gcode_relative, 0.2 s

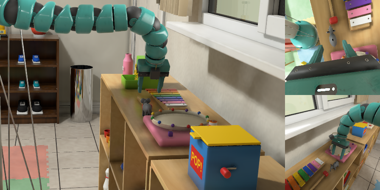R 604 245 118, -30 30 -91, 71 71 0, 62. Camera 1508 -1204 523, -53 82 -24, 83 55 4

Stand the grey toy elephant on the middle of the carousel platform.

G91 G1 X-9.1 Y9.6 Z-29.8 A0.1 B0.0 C-0.1 S62.1
